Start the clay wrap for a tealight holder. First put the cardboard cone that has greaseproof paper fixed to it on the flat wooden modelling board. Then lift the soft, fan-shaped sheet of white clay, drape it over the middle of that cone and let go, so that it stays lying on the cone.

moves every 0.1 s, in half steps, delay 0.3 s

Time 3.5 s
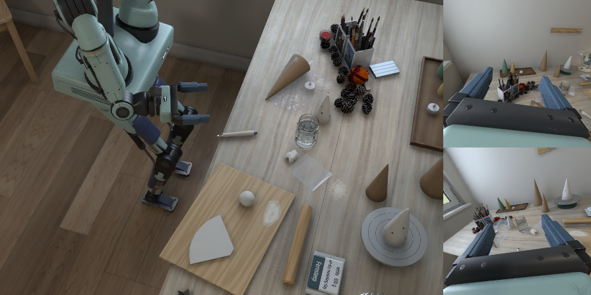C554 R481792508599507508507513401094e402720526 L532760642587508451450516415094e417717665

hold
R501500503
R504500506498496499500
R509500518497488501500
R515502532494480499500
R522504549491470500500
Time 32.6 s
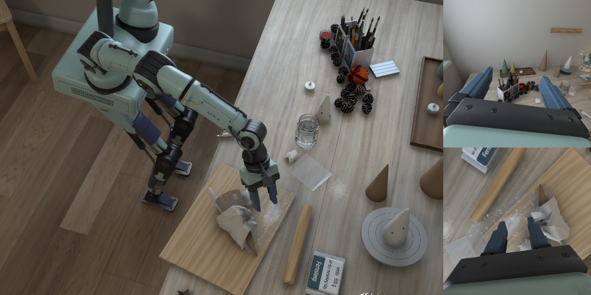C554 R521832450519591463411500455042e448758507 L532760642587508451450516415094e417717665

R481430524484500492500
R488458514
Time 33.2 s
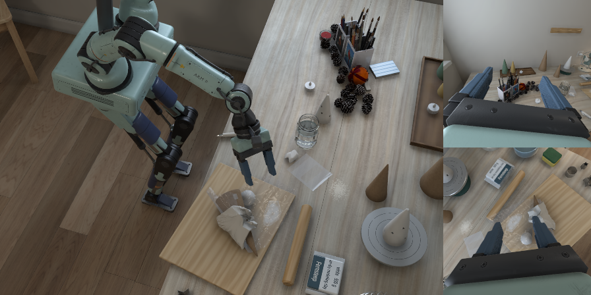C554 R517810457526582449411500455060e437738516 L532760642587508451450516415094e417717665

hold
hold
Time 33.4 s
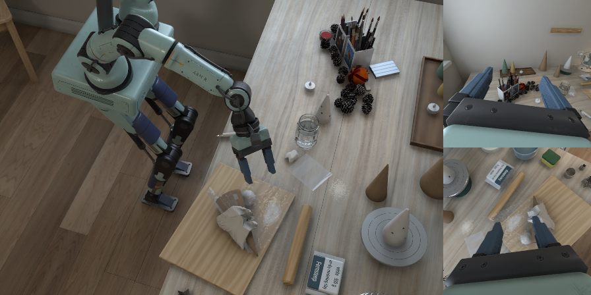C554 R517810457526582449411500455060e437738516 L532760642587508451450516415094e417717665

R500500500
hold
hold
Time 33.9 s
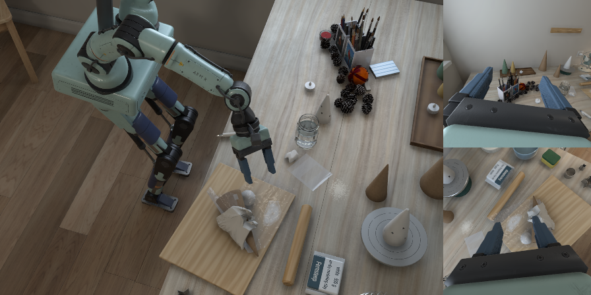C554 R517810457526582449411500455060e437738516 L532760642587508451450516415094e417717665

hold
hold
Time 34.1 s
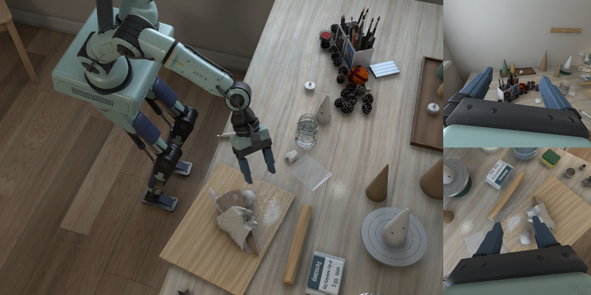C554 R517810457526582449411500455060e437738516 L532760642587508451450516415094e417717665

hold
hold
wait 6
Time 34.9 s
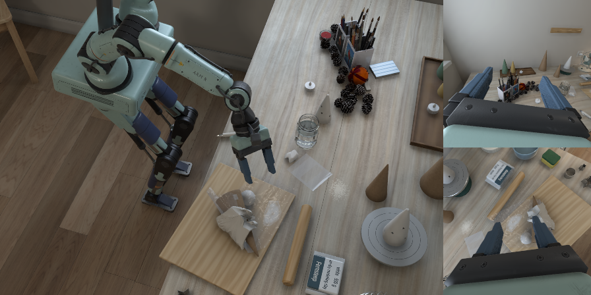C554 R517810457526582449411500455060e437738516 L532760642587508451450516415094e417717665

hold
hold
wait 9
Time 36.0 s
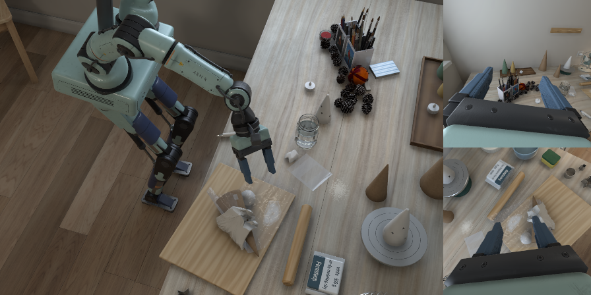C554 R517810457526582449411500455060e437738516 L532760642587508451450516415094e417717665

hold
hold
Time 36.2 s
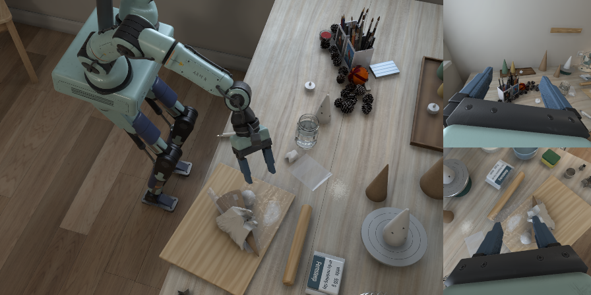C554 R517810457526582449411500455060e437738516 L532760642587508451450516415094e417717665

hold
hold
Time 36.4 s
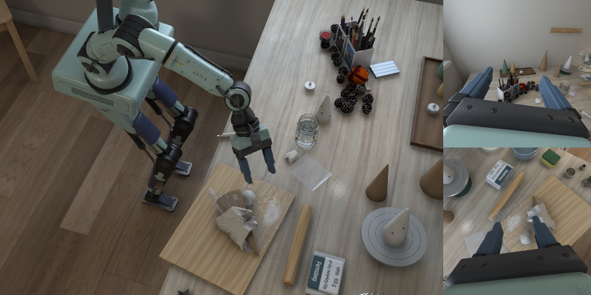C554 R517810457526582449411500455060e437738516 L532760642587508451450516415094e417717665

hold
hold
hold
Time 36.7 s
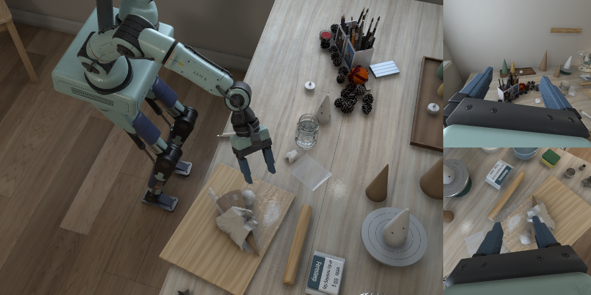C554 R517810457526582449411500455060e437738516 L532760642587508451450516415094e417717665

hold
hold
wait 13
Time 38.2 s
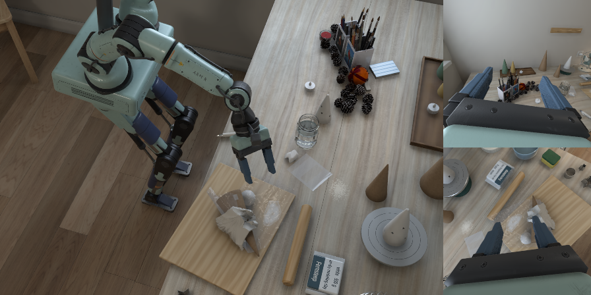C554 R517810457526582449411500455060e437738516 L532760642587508451450516415094e417717665

hold
hold
hold
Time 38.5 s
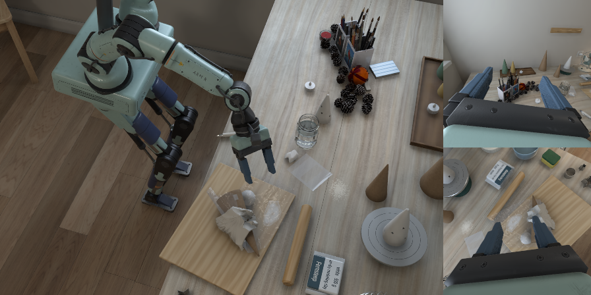C554 R517810457526582449411500455060e437738516 L532760642587508451450516415094e417717665

hold
hold
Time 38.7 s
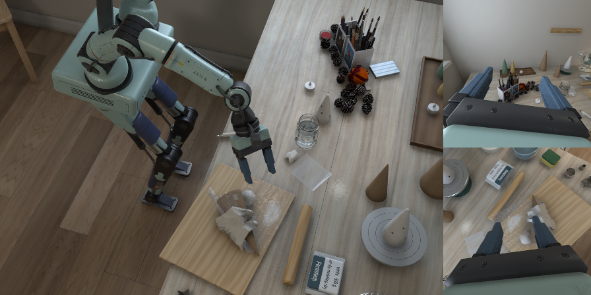C554 R517810457526582449411500455060e437738516 L532760642587508451450516415094e417717665

hold
hold
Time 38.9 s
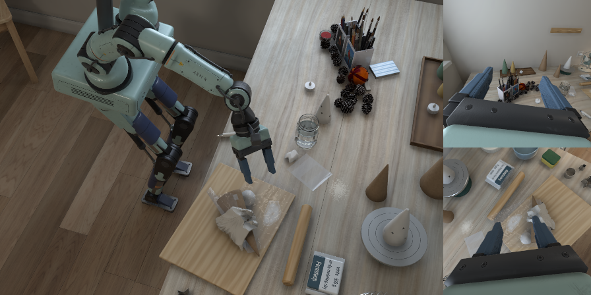C554 R517810457526582449411500455060e437738516 L532760642587508451450516415094e417717665

done
